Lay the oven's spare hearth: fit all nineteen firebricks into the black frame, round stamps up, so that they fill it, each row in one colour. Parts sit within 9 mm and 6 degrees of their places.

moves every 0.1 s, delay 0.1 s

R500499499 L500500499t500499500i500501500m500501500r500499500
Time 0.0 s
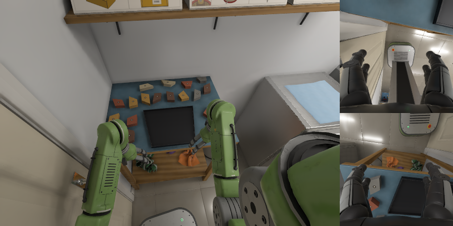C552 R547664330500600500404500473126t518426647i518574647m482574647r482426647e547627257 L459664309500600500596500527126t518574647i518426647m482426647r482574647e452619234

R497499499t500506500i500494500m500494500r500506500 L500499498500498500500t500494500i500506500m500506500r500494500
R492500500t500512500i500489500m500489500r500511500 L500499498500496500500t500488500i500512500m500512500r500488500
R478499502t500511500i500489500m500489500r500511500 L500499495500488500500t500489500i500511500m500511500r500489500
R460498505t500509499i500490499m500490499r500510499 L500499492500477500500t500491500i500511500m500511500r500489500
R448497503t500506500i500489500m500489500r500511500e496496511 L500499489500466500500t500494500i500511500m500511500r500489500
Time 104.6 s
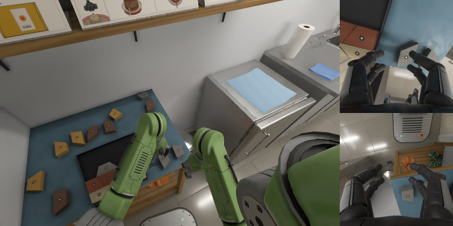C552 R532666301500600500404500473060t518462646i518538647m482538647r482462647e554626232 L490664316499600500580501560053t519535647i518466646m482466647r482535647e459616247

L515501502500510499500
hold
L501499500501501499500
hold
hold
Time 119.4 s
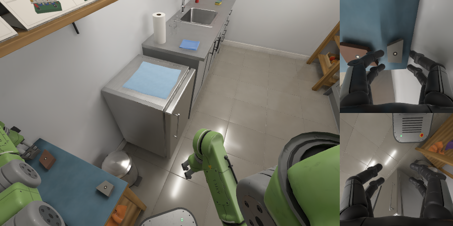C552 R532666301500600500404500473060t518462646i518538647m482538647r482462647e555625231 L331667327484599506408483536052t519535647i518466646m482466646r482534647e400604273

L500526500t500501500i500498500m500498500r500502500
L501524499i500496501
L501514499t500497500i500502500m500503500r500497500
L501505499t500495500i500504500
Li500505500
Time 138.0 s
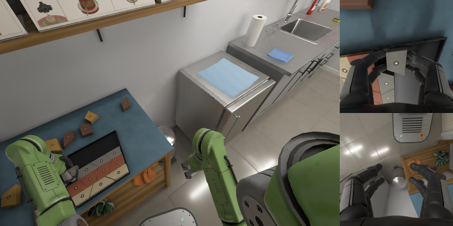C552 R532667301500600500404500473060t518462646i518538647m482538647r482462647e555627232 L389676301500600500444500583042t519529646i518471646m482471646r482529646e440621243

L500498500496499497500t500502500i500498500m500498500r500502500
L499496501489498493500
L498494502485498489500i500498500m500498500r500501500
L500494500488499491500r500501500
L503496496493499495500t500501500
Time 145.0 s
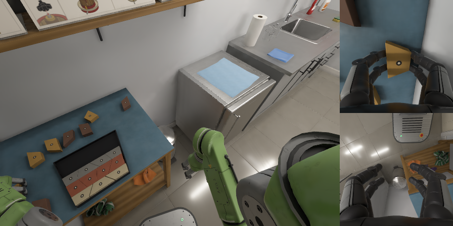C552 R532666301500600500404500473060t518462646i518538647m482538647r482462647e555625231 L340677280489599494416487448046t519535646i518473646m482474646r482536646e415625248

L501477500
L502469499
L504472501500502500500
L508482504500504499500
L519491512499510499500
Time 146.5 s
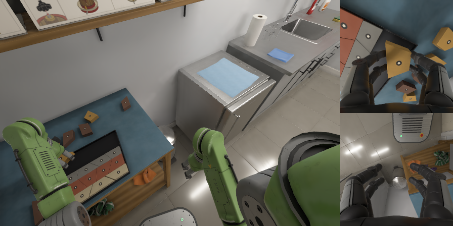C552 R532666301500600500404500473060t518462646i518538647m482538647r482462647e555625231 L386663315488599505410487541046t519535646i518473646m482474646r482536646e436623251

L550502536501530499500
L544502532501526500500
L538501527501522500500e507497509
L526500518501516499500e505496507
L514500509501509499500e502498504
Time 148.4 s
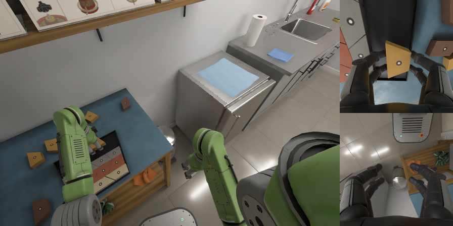C552 R532666301500600500404500473060t518462646i518538647m482538647r482462647e555625231 L411670333493599511443487581046t519535646i518473646m482474646r482536646e442624256

L500512499t500501500i500499500m500499500r500501500
Lt500501500i500499500m500499500r500501500
Lt500501500i500499500m500499500r500501500
L500500499499500499500t500502500i500499500m500499500r500501500
L500499499497500498500t500502500i500498500m500498500r500502500
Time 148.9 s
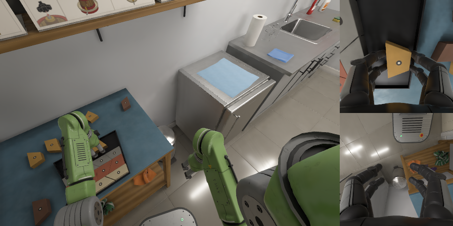C552 R532666301500600500404500473060t518462646i518538647m482538647r482462647e555625231 L411676333493599511443487581051t519538646i518471647m482471646r482538646e442627256

L499497501492500495500
L498495503486500491500t500500499
L497493504483500488500t500498500r500499500
L497493503484500488500r500501500
L500495499489499492500r500501500
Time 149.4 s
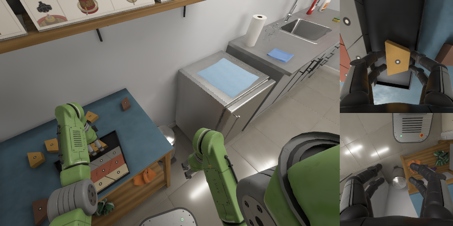C552 R532666302500600500404500473060t518462646i518538647m482538647r482462647e554626231 L411675334506600492443509581053t519538646i518469647m482469646r482538646e436619268

L504497494495499497500
L510498486498500499500r500502500
L514498481t500499500r500501500
L514499481r500499500
L511500485r500499500
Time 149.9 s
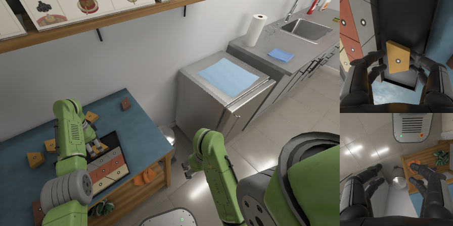C552 R532666301500600500404500473060t518462646i518538647m482538647r482462647e555625231 L414673329513597482444522579053t519537646i518469647m482469646r482540646e435615269

L506500491500500500500
hold
L501500499
hold
hold
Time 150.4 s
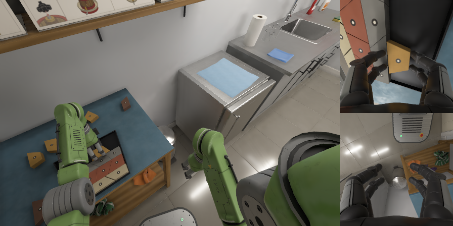C552 R532666301500600500404500473060t518462646i518538647m482538647r482462647e555625231 L417673326513598482443522579053t519538646i518469647m482469646r482540646e437616265

L500495499
L499490501501500501500t500499499
L499482501505500504500
L498478499509498507500i500498500m500498500r500498500
L491483499511493509500t500501501i500494500m500494500
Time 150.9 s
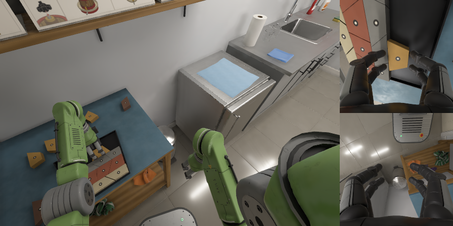C552 R532666301500600500404500473060t518462646i518538647m482538647r482462647e555625231 L416668326509599487443516580052t519537646i518469647m482469646r482539646e439615261

L481491501510486509500m500494500
L466496504506475506500m500495500
L452497508502465502500
L443498510501458500500r500500501
L439498510500456501500
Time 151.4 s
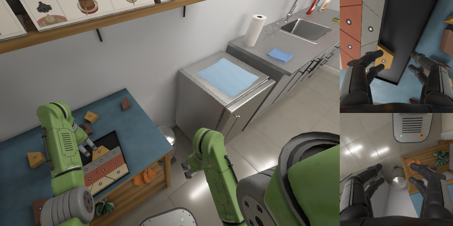C552 R532666302500600500404500473060t518462646i518538647m482538647r482462647e554625232 L402664329500600499417501556058t519538647i518463647m482463646r482538646e435619262

L438499509500455501500
L438498509500455501500
L439499508501455501500
L442501508501457502500
L452502507501464502500
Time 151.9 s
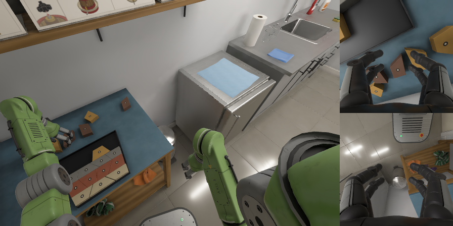C552 R532666301500600500404500473060t518462646i518538647m482538647r482462647e555625231 L369664334501600499403501476059t519538647i518463647m482463646r482538647e416613275

L464501506501473501500
L479500503501484501500
L491499501501492501500
hold
L501499499
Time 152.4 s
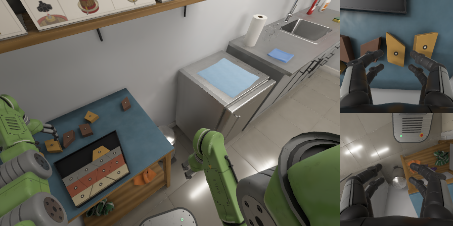C552 R532666301500600500404500473060t518462646i518538647m482538647r482462647e555625231 L352665337501600499422500438059t519538647i518463647m482463646r482538647e405605280

hold
hold
hold
hold
hold
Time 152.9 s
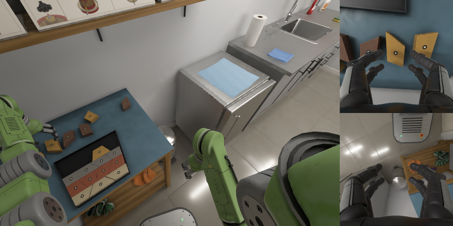C552 R532666301500600500404500473060t518462646i518538647m482538647r482462647e555625231 L352665337500600500422500437059t519538647i518463647m482463646r482538647e404606280

L502498499
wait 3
L502503500
L502509500
L502519499500500501500
L501525499
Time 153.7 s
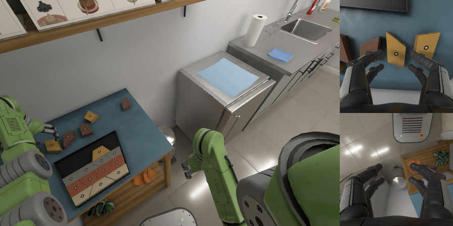C552 R532666301500600500404500473060t518462646i518538647m482538647r482462647e555625231 L352667337500600500422500437059t519538647i518463647m482463646r482538647e405606280

L501522499
L501512500t500497500i500503500m500503500r500497500
L501505499t500495500i500505500m500505500r500495500
Lt500495500i500505500r500495500
Lt500495500i500505500m500505500r500495500
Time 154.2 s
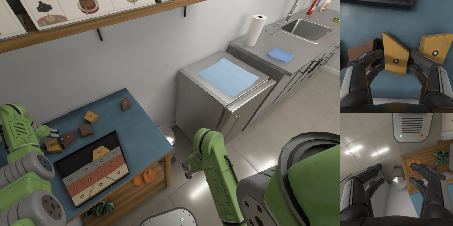C552 R532666301500600500404500473060t518462646i518538647m482538647r482462647e555625231 L352677337500600500422500437054t519535647i518465647m482465646r482536647e405608280

Lt500495500i500501500m500505500r500494500
Lt500494499i500508499m500508499r500492498
Lt500483495i500525493m500524493r500476493
L502499499t500474490i500539485m500538485r500463485
Lt500475491i500537485m500537486
Lt500477492i500534487m500534488r500467488
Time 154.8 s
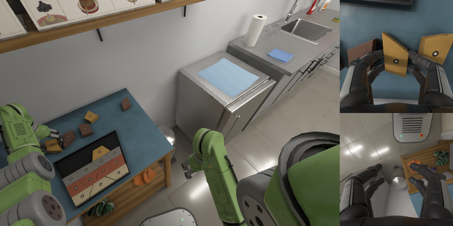C552 R532666301500600500404500473060t518462646i518538647m482538647r482462647e555625231 L353677337500600500422500437046t519530646i518468646m482469646r482530646e405609280

Lt500479493i500532489m500531489r500469489
Lt500480494i500531490m500530490r500471490
Li500530490m500529490
Lt500481494r500472490
Li500529491m500529491r500472491
hold
L501497499
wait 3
L501494499
L501488499
L501478499
L502470499
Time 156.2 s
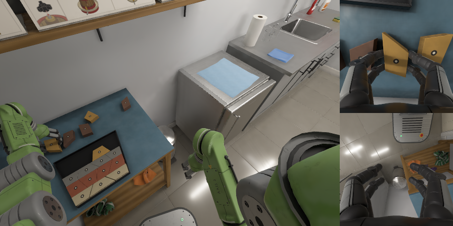C552 R532666301500600500404500473060t518462646i518538647m482538647r482462647e555625231 L353675337500600500422500437046t519530646i518468646m482469646r482530646e405609280

L504473499500503500500
L508482497500507500500
L518491494499516500500
L528495490499527500500
L539497487500538500500
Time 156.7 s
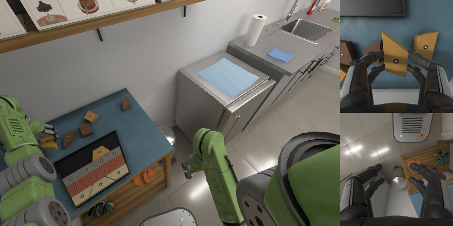C552 R532666301500600500404500473060t518462646i518538647m482538647r482462647e555625231 L356664336499600500415499447046t519530646i518468646m482469646r482530646e408609278

L546497484500545499500
L550498483499549499500
L550499483499550500500
L550501483499549500500
L548503484499547499500
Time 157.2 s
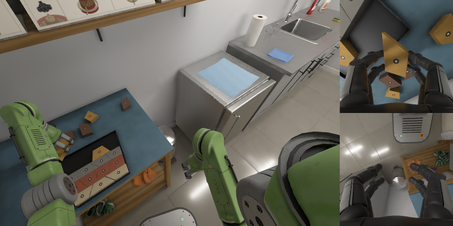C552 R532666301500600500404500473060t518462646i518538647m482538647r482462647e555625231 L379664328499600501403499525046t519530646i518468646m482469646r482530646e424618267

L541504486499541499500
L532503489499533499500
L521502493499521499500
L510501496499510499500
L504500498500504500500
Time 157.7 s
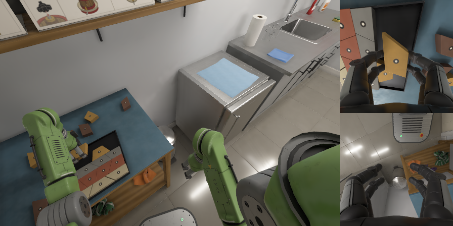C552 R532666301500600500404500473060t518462646i518538647m482538647r482462647e555625231 L397666322500600501439499579046t519530646i518468646m482469646r482530646e435621257

L501499499500501500500
hold
hold
hold
hold
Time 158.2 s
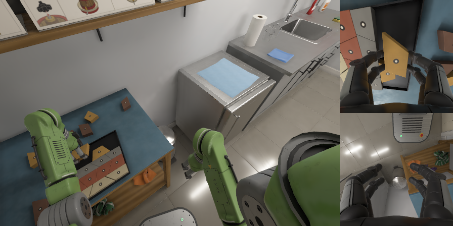C552 R532666301500600500404500473060t518462646i518538647m482538647r482462647e555625231 L398666321500600500442500581046t519530646i518468646m482469646r482530646e436621256

L501499499
L501500499
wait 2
L500498499
hold
L500500499
L500504499
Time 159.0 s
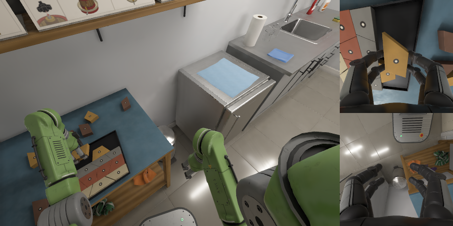C552 R532666301500600500404500473060t518462646i518538647m482538647r482462647e555625231 L398666321500600500442500581046t519530646i518468646m482469646r482530646e436621256

L500511499
L500518499
L501520498t500490498i500515497m500515497r500486497
L501514498t500499500i500501500m500501500r500499500
L501507499t500501500i500499500m500499500r500501500
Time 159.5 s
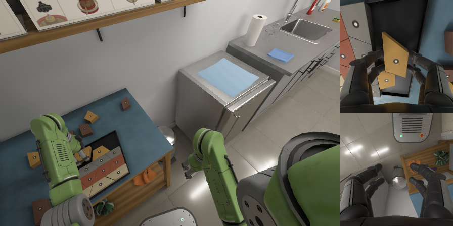C552 R532666301500600500404500473060t518462646i518538647m482538647r482462647e555625231 L398673321500600500442500581046t519530646i518468646m482468646r482531646e436624256

Lt500501500i500499500m500499500r500501500
L501499499499500499500t500502500i500499500m500499500r500501500
L500498499498500498500t500502500i500498500m500498500r500502500
L499497500494500496500t500504500i500497500m500497500r500504500
L499495501488500492500t500502500r500503500
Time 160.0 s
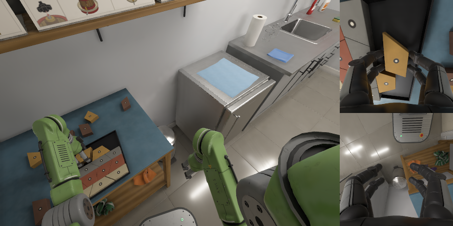C552 R532666301500600500404500473060t518462646i518538647m482538647r482462647e555625231 L398675321502600498442503581053t519534647i518465647m482465647r482534647e434623258

L500494500487500491500t500502500
L502495497491500493500r500501500
L505497493
L509498488499500499500
L511498485
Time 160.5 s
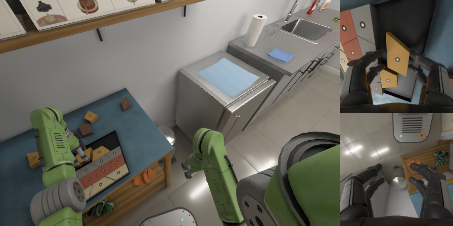C552 R532666301500600500404500473060t518462646i518538647m482538647r482462647e555625231 L399673320513598482443522579058t519537647i518463647m482463647r482537647e431616264

L510499487
L507500491
L503500496
hold
hold
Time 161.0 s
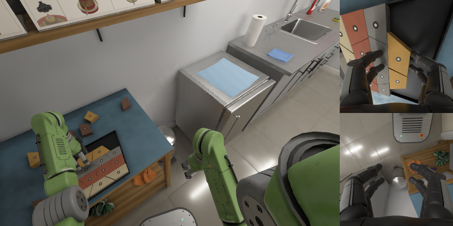C552 R532666301500600500404500473060t518462646i518538647m482538647r482462647e555625231 L402673315513598482443522579059t519538647i518463647m482463647r482538647e433617260

hold
Lt500498500
hold
L500497499r500498500
L499492501
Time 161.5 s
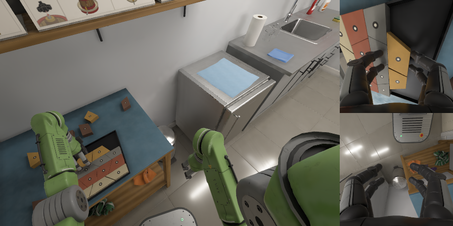C552 R532666301500600500404500473060t518462646i518538647m482538647r482462647e555625231 L402673315513598482443522579058t519538647i518463647m482463647r482538647e433617260

L499486501503500503500t499500500i500498500m500498500r500500499
L500480500507500506500t500502500r500502500
Re500501500 L496480498510496508500i500498500m500498500e510498482
L488487498511489509500e507503482
L474494499508478508500
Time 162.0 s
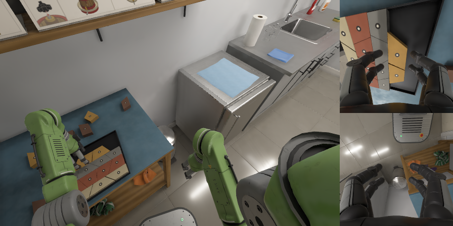C552 R532667301500600500404500473060t518462646i518538647m482538647r482462647e555626231 L401666316506599491440511579060t518538647i518462647m482462647r482538647e436616255

L457497501504467504500
L445496503501459502500
L439498503500454501500
L437499502500451501500
L437499502500451501500
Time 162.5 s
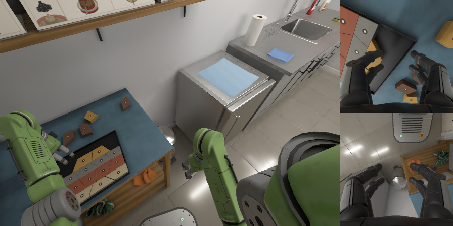C552 R532666301500600500404500473060t518462646i518538647m482538647r482462647e555626231 L374664317500600499402501520061t519538647i518461647m482461647r482539647e422617262

L440500501500452501500
L444501501501455501500
L453501500501462501500
R501500499 L467501500501473502500
L481500500500484502500
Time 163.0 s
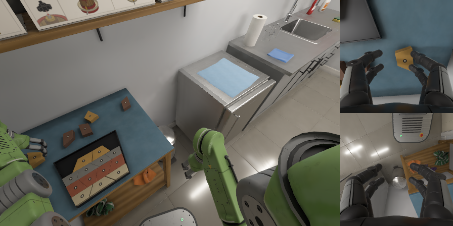C552 R532666301500600500404500473060t518462646i518538647m482538647r482462647e555626231 L347665318502600499414501449061t519538647i518461647m482461647r482539647e405611269

L493500500500493501500
hold
hold
hold
hold
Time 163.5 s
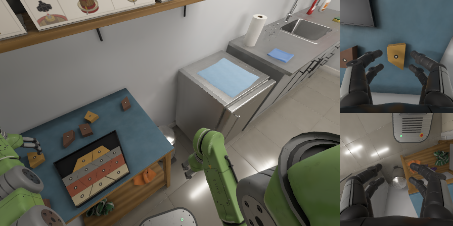C552 R532666301500600500404500473060t518462646i518538647m482538647r482462647e555626231 L342665318501600499423500436061t519538647i518461647m482461647r482539647e401609270

L501503500
L502509500501500501500
L502518500
L502525499t500497500i500503500m500503500r500497500
L501521499500501501500t500492500i500508500m500508500r500492500
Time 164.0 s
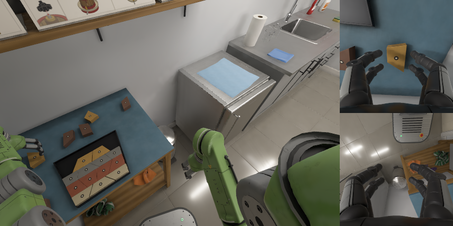C552 R532666301500600500404500473060t518462646i518538647m482538647r482462647e555626231 L342670319500600500423500436061t519538647i518461647m482461647r482539647e402611270

L501513499t500497499i500505499m500505499r500495499
L502506500t500487497i500519496m500519496r500481496
Lt500496500i500501500m500503500r500496500
Lt500497500i500505500m500505500r500494500
Lt500485497i500522495m500521495r500477494
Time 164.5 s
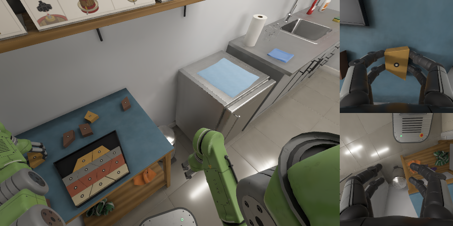C552 R532666301500600500404500473060t518462646i518538647m482538647r482462647e555626231 L342676319499600500422499437048t519532646i518468646m482468646r482532646e402613270

Lt500474491i500538486m500537486r500462485
Lt500471489i500540483m500540483r500459482
Lt500473491i500537485m500537485r500461484
Lt500475492i500535486m500535487r500464486
L501498499t500477493i500533488m500533488r500466488
L501495499t500478493m500532488r500467488
L501489499i500532489m500531489
L501478500
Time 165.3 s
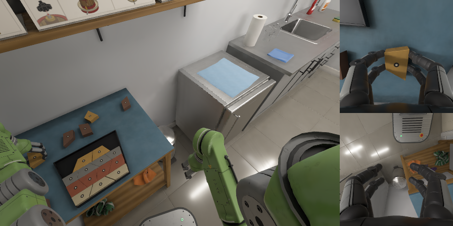C552 R532666301500600500404500473060t518462646i518538647m482538647r482462647e555626231 L342676319500600500422500437046t519531646i518469646m482470646r482531646e402613270

L501470500t500479493i500531489r500468489
L503473499500502500500
L507482498500506500500
L515490496500517500500
L524494494500528500500
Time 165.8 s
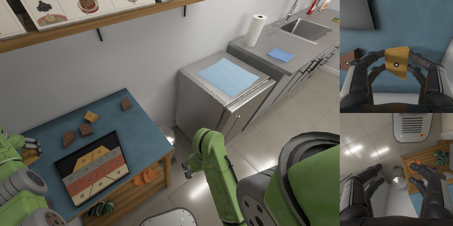C552 R532666301500600500404500473060t518462646i518538647m482538647r482462647e555626231 L344665318499600500418499443046t519531646i518469646m482470646r482531646e403611269

L533497492500538500500
L539497490500545500500
L542498489499548500500
L543499489499549499500
L542501490499549499500
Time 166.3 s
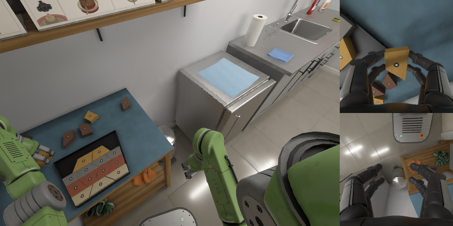C552 R532666301500600500404500473060t518462646i518538647m482538647r482462647e555626231 L362664314499600501401499516046t519531646i518469646m482470646r482531646e416617262

L541503491500548499500
L535503492500541499500
L528503493499533500500
Re500501500 L518502495499521500500e512495492
L509501497500510499500
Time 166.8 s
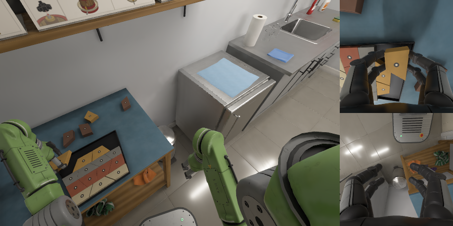C552 R532666301500600500404500473060t518462646i518538647m482538647r482462647e555626231 L380666310499600501438499578046t519531646i518469646m482470646r482531646e430619254

L504499499500504499500
hold
L500499499
hold
hold
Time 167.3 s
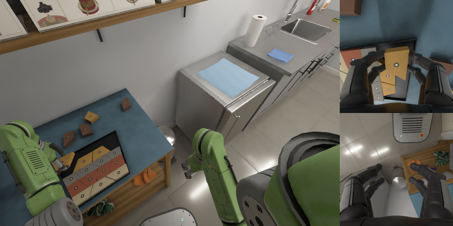C552 R532667301500600500404500473060t518462646i518538647m482538647r482462647e555627231 L381667309500600500442500582046t519531646i518469646m482470646r482531646e431619252

L501502498
L501506498
L501514497
L500520498t500484496i500524493m500524493r500475493
L500518498t500494499i500508499m500508499r500491499
